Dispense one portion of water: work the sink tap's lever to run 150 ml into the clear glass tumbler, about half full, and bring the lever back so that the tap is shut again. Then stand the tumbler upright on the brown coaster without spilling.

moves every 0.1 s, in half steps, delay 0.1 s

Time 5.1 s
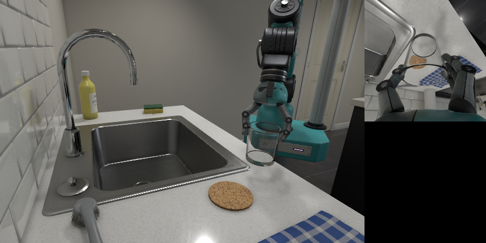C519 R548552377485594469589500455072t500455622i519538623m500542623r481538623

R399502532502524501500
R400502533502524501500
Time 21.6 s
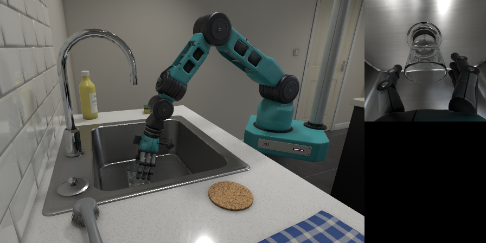C519 R463605420468594487538500407092t500447623i519553623m500553624r481553623

R494508499t500497499r500501500
Rm500501500
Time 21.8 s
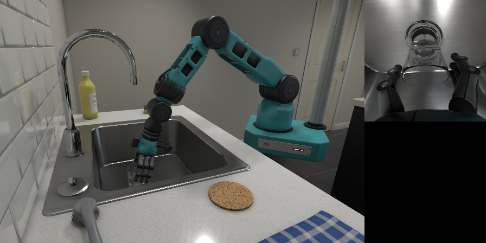C519 R462606419468594487538500407093t500446622i519554623m500554623r481554623

hold
Rt500502500i500498500m500497500r500497500
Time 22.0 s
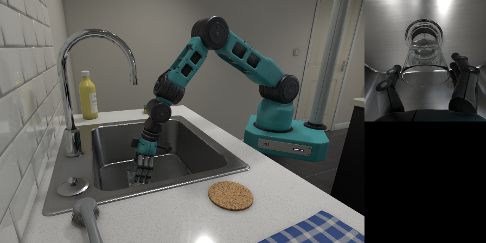C519 R462606419468594487538500407095t500445622i519555623m500555623r481554623

Rt500506500i500495500m500493500r500494500
Rt500509500i500492500m500490500r500491500
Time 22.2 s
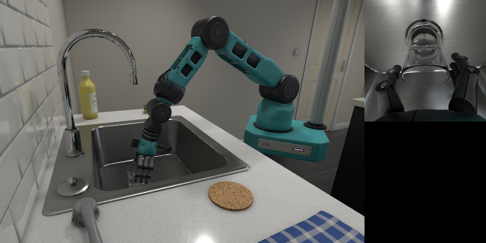C519 R462606419468594487538500407093t500445622i519554623m500553623r481553623

Rt500511500i500490500m500489500r500490500
Ri500489500m500489500r500489500
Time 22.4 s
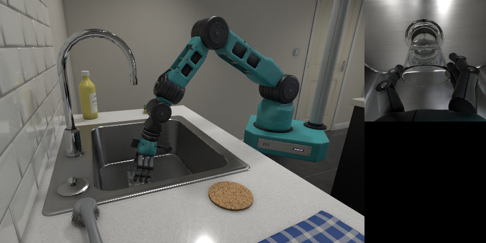C519 R462606419468594487538500407079t500452622i519547623m500545623r481546623

Rt500506500i500488500m500489500r500488500
Rt500500501i500488500m500501500r500489500
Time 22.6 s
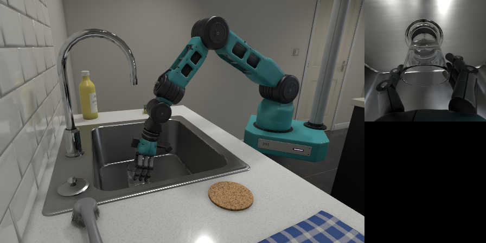C519 R462606419468594487538500407074t500454622i519542623m500543623r481541623

Rt500498500i500501500m500498500r500501500
Rt500507501i500501500m500496500r500501500
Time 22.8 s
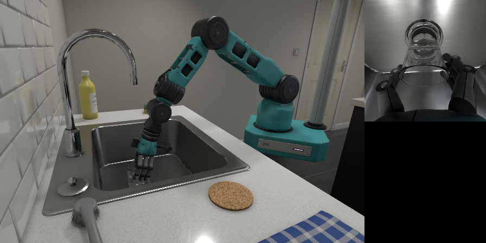C519 R462606419468594487538500407075t500452622i519538623m500542623r481537623

Rt500516500i500498500m500491500r500498500
Rt500517501i500494500r500493500
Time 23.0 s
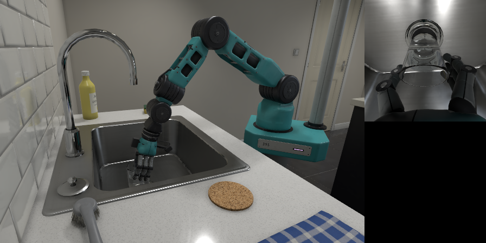C519 R462606419468594487538500407074t500453622i519540623m500542623r481539623

R500494500t500518499i500489499m500486500r500488499
R500484500i500488499m500485500
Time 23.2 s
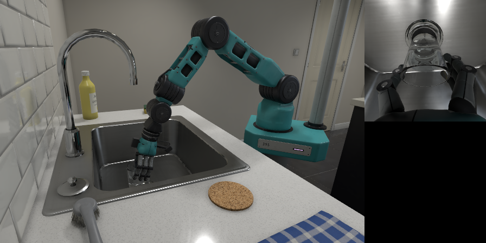C519 R462606419468594487538500407072t500456622i519540623m500543623r481538623

R501464498
R506446494500498500500
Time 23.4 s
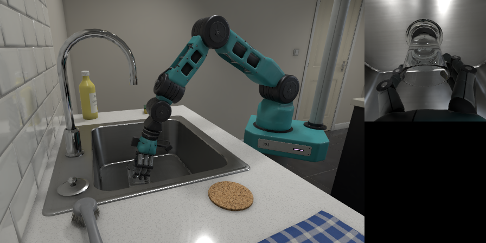C519 R462604419468594487538500407072t500455622i519539623m500542623r481537623

R516428489500496500500
R526418481500494500500
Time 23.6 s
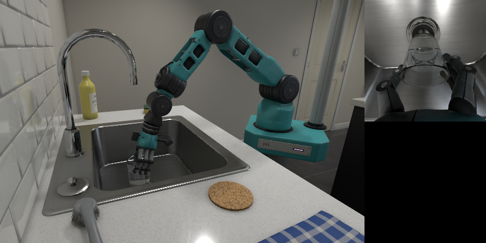C519 R463598419468594487539500408071t500455622i519538623m500541623r481537623

R536412471500492500500
R543414463500490500500
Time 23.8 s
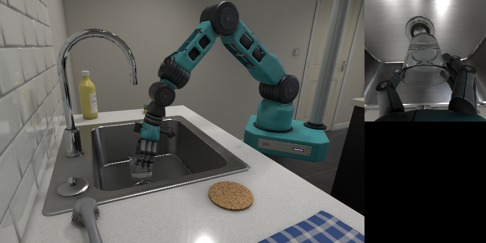C519 R466590416469594486541500409071t500455622i519538623m500541623r481537623

R548414463500488500500
R548414463501488498500
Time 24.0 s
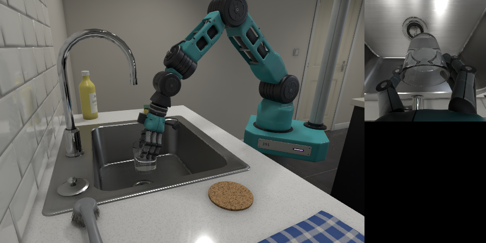C519 R471581412469594485545500410071t500455622i519538623m500541623r481537623

R549414462501488498500
R548416459500488500500
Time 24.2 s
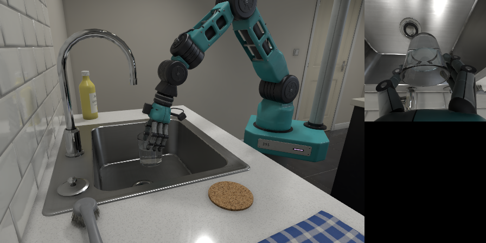C519 R476572408470594484549500413071t500455622i519538623m500541623r481537623

R552424457498488499500
R556432450498486499500
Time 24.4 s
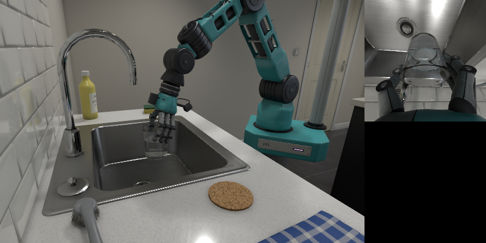C519 R481563404470594482552500415071t500455622i519538623m500541623r481537623

R561446441500482500500
R565460434500480500500
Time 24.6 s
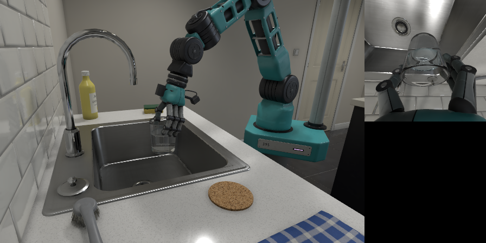C519 R488557398472594480557500418071t500455622i519538623m500541623r481537623

R568478429500480500500
R570490428500480500500
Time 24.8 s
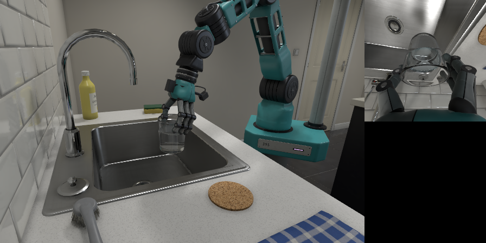C519 R495553391473594478563500422071t500455622i519538623m500541623r481537623

R568498426500478500500
R569500425500478500500
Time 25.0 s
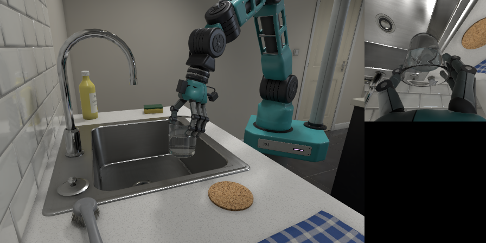C519 R504553382475594476570500429071t500455622i519538623m500541623r481537623

R570502423501478498500
R569502425498478499500
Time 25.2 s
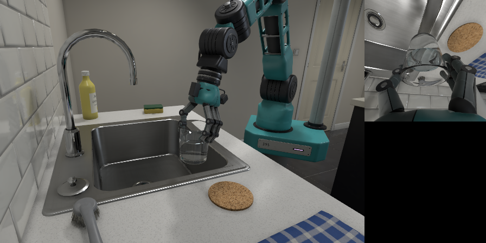C519 R510553375477594475574500433071t500455622i519538623m500541623r481537623

R567502428498480499500
R563500435500482500500
